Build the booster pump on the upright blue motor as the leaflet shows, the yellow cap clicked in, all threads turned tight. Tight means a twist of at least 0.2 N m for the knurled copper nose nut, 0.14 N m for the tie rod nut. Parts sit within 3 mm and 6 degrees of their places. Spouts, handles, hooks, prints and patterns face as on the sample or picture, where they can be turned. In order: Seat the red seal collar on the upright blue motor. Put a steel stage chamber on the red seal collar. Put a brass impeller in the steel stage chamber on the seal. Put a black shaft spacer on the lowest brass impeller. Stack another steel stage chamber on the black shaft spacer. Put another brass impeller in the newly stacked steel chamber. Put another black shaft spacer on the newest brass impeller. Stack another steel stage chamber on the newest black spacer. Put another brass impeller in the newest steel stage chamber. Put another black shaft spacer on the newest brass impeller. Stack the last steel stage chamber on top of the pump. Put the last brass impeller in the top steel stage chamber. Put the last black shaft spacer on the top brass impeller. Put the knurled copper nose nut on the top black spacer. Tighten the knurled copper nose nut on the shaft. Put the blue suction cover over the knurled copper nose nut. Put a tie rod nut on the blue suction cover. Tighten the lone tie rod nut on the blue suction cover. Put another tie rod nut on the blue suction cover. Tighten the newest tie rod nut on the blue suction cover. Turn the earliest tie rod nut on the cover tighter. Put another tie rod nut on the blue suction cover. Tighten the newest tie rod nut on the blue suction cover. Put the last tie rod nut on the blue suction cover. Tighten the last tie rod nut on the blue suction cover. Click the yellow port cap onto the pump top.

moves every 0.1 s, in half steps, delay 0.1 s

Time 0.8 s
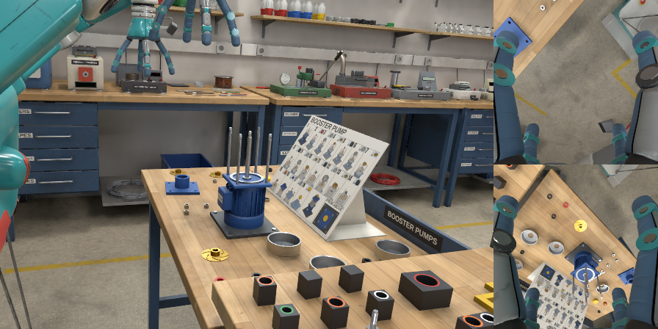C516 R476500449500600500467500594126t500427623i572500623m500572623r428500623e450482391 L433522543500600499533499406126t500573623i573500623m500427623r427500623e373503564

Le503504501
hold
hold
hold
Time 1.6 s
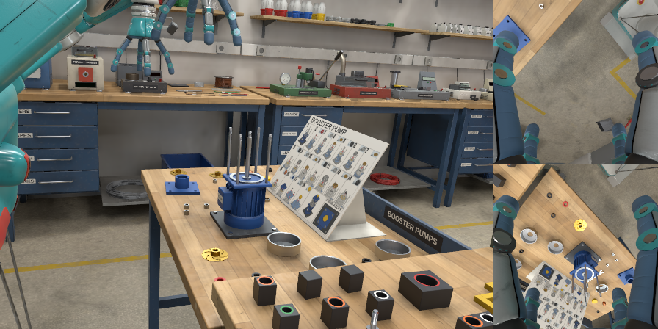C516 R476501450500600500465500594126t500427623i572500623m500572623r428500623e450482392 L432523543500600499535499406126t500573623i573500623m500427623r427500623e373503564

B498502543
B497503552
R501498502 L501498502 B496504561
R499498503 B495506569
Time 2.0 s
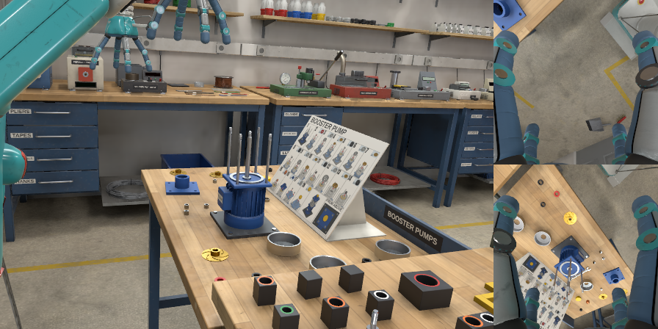C516 R471500463500600500453500588126t500427623i572500623m500572623r428500623e454482400 L415523549500600499547499412126t500573623i573500623m500427623r427500623e356503562

B495508574
L498498501 B495511579
R500498500 B495513583
B496515585
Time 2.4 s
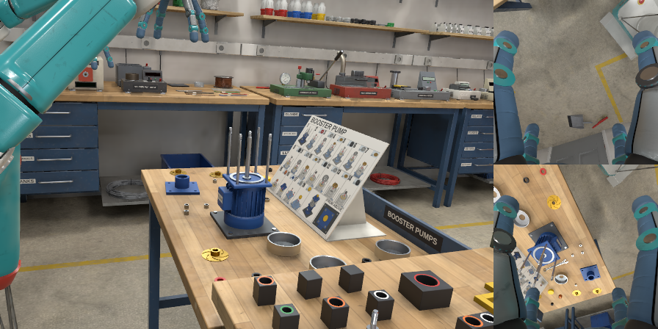C516 R461500481500600500436500577126t500427623i572500623m500572623r428500623e456482416 L387523554500600499564499423126t500573623i573500623m500427623r427500623e328503555

B496518585
R498498501 B497520583
B499522580
B500525572
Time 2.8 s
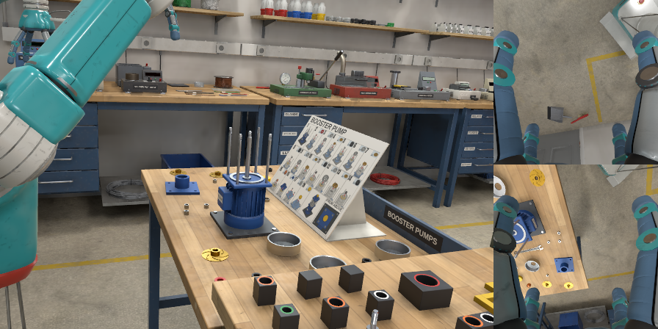C516 R442500501500600500418500557126t500427623i572500623m500572623r428500623e455482439 L353522552501600499582499442126t500573623i573500623m500427623r427500623e292503535

B500527556
B500529545
B500531537
B501533523
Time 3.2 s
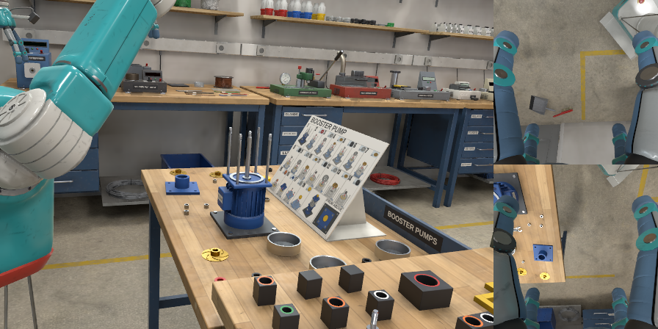C516 R432500510500600500411500546126t500427623i572500623m500572623r428500623e453482449 L336522549501600500589499454126t500573623i573500623m500427623r427500623e280503525

R502498499 L503498501 B501534514
B502535501
R503496497 B507535495
L501498497 B515535494
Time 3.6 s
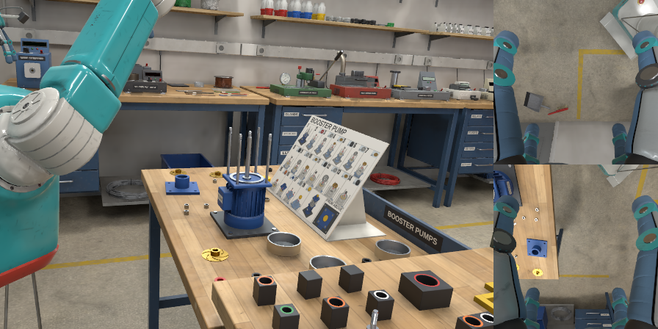C516 R428500514500600500409500541126t500427623i572500623m500572623r428500623e452482455 L331523548501600499591499459126t500573623i573500623m500427623r427500623e275503520

B525536485
B533535480
B541534479
L499496498 B548533478
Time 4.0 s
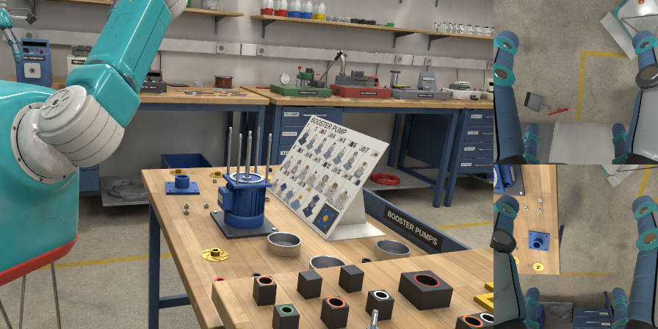C516 R432500527500600500408500539126t500427623i572500623m500572623r428500623e455482466 L334523558501600499592499461126t500573623i573500623m500427623r427500623e276503527

B555532478
B560531478
B565530477
R499498498 B568529477
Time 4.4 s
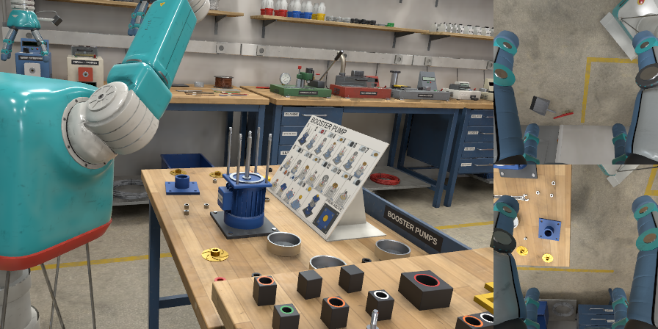C516 R443500552500600500408500539126t500427623i572500623m500572623r428500623e467482494 L345523584501600499592499461126t500573623i573500623m500427623r427500623e289503555

B570528477
B570527477
B570525477
B568524476
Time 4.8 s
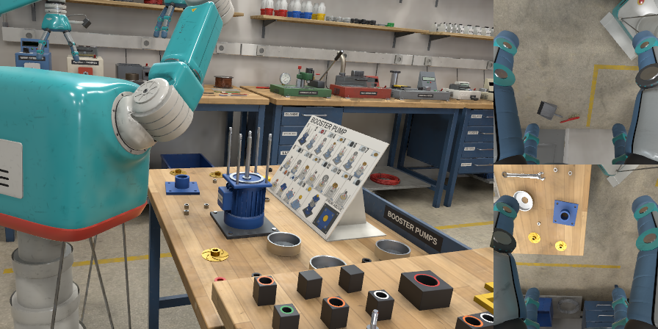C516 R453501577500600500408500539126t500427623i572500623m500572623r428500623e477482515 L355523608501600499592499461126t500573623i573500623m500427623r427500623e297503575

B564523476
B559522476
B554521476
B549520476
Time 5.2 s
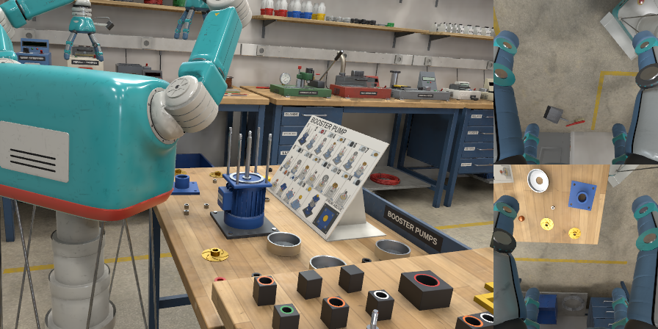C516 R464500601500600500408500539126t500427623i572500623m500572623r428500623e487482540 L366523633501600499592499461126t500573623i573500623m500427623r427500623e308503600

B541520476
B532519476
B523519476
B514519476
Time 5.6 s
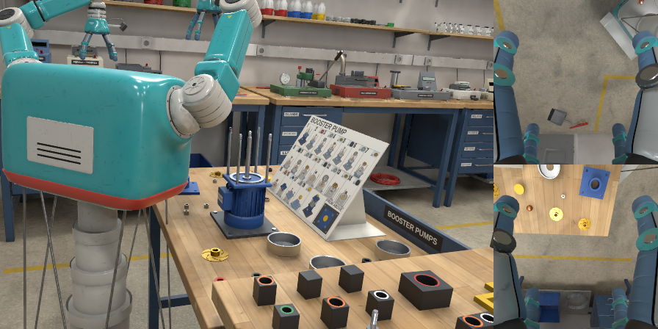C516 R470501616500600500408500539126t500427623i572500623m500572623r428500623e494482556 L372523647501600499592499461126t500573623i573500623m500427623r427500623e315503616

B506519475
R500496496 B502518474
B500517480
B500516478
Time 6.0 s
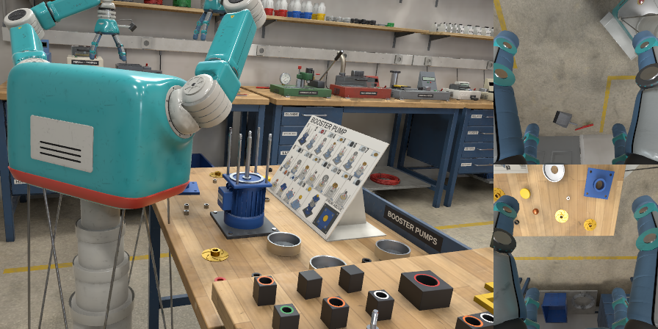C516 R476500614500600500411500545126t500427623i572500623m500572623r428500623e497482554 L380523652501600499589499455126t500573623i573500623m500427623r427500623e322503626

B500515472
R501498497 B500514464
L504498498 B499513457
L502498499 B499511452
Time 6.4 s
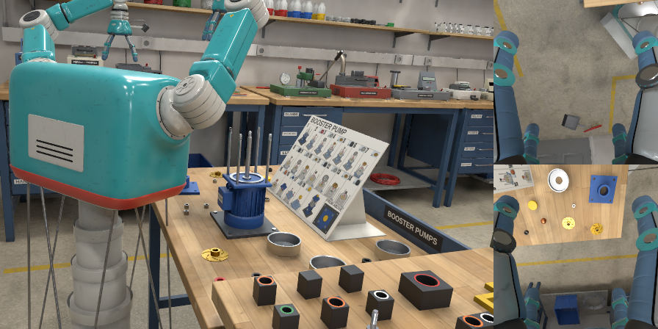C516 R485500606500600500416500555126t500427623i572500623m500572623r428500623e499482544 L394523654501600499584499445126t500573623i573500623m500427623r427500623e333503635

B500510447
R500498500 L500498500 B501508439
R502498499 B501506432
B501504427
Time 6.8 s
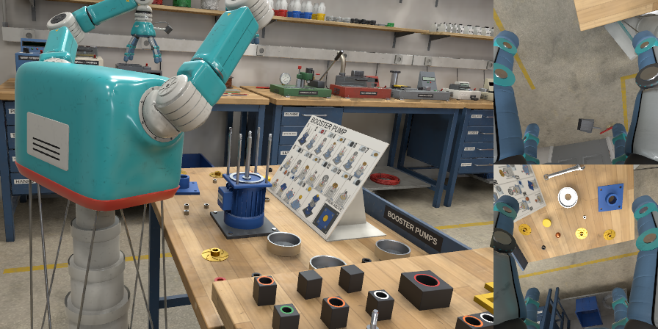C516 R495500594500600500425500567126t500427623i572500623m500572623r428500623e500482533 L412523656500600499575499433126t500573623i573500623m500427623r427500623e347503644

L502496499500502500500 B502502425
B502499424
R502498499 L502498499 B502497420
B502495418
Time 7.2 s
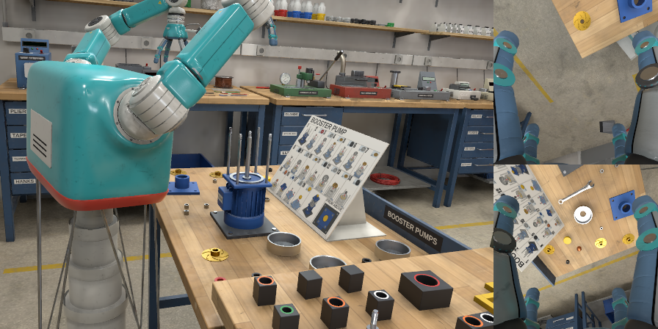C516 R507500574500600500442500582126t500427623i572500623m500572623r428500623e499482514 L441522653500600499557499418126t500573623i573500623m500427623r427500623e374503656

B503492418
B502489420
B502487423
B501484427
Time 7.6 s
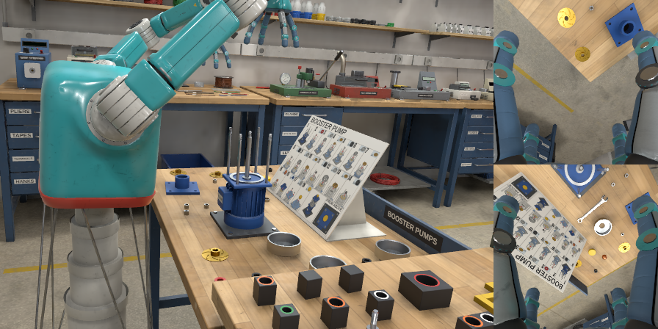C516 R517500550500600500465500594126t500427623i572500623m500572623r428500623e493482494 L472523643500600499535499406126t500573623i573500623m500427623r427500623e408503663

B501481433
B500479436
B500476440
B500474442
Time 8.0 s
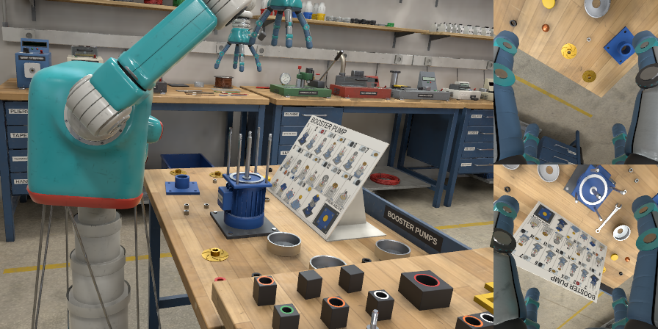C516 R520500529500600500485500599126t500427623i572500623m500572623r428500623e485482479 L496523629500600499514499401126t500573623i573500623m500427623r427500623e439503662

B500472445
B501470450
B503468452
L499498498 B504467461
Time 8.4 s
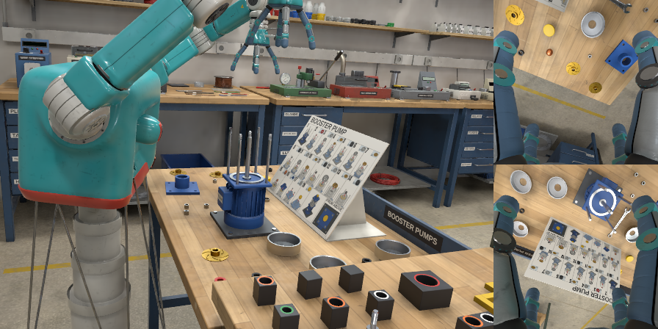C516 R518500514500600500500500600126t500427623i572500623m500572623r428500623e476482469 L510522617500600499499499400126t500573623i573500623m500427623r427500623e458503658

B505465478
L496498506500498500500 B505464488
L493496503 B504463498
hold
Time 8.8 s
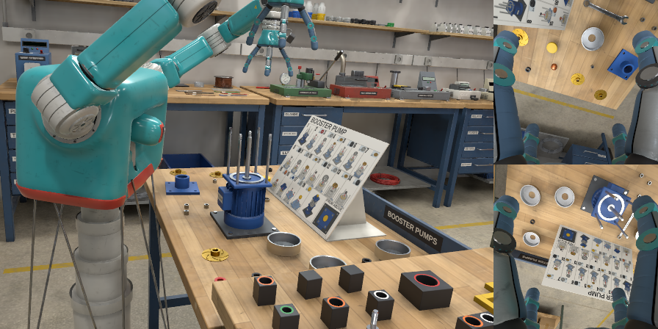C516 R518500506500600500508500600126t500427623i572500623m500572623r428500623e471482463 L518523609499600499492499400126t500573623i573500623m500427623r427500623e472503653

hold
hold
R500498500
hold
